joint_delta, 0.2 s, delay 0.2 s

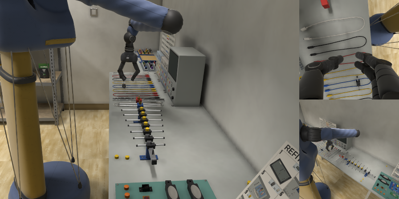R joints 66 52 -91 130 -84 -24 36, 491 -246 147, -1 -1 -100, -66 75 0, 33, tips 0 -28 176, 15 27 178, -15 27 178. Torso joints 905. Base. Camera -588 -1599 676, 64 67 -37, 74 -67 6

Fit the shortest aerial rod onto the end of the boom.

R552376460424510524452499t500500500i500500500m500500500 B500500500
